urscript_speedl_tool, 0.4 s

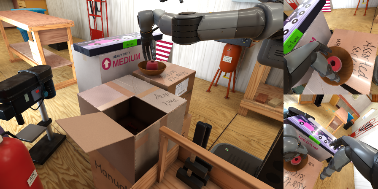R 158 36 1057, 0 100 0, -73 0 68, 96, tips 17 -13 122, 29 106 124, 6 107 125, -18 107 121. L 71 324 980, 25 93 -27, 11 -31 -95, 89, tips 16 6 124, 28 -98 125, 6 -100 125, -17 -98 122. Camera 1200, 1 50 86, 100 -2 0

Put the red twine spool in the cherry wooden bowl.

speedl(in_tool([0.000, 0.000, 0.000, 0.00, 0.00, 0.00]), a=5) # right
rq_move(0) # right
set_thumb([0.000, 0.000, 0.000]) # right
set_index([0.000, 0.000, 0.000]) # right
set_middle([0.000, 0.000, 0.000]) # right
set_ring([0.000, 0.000, 0.000]) # right
speedl(in_tool([0.072, 0.105, -0.113, 0.00, 0.00, 0.00]), a=5) # left
rq_move(0) # left
set_thumb([0.001, 0.005, -0.002]) # left
set_index([0.002, -0.011, -0.002]) # left
set_middle([0.000, -0.005, 0.000]) # left
set_ring([-0.002, -0.009, -0.002]) # left
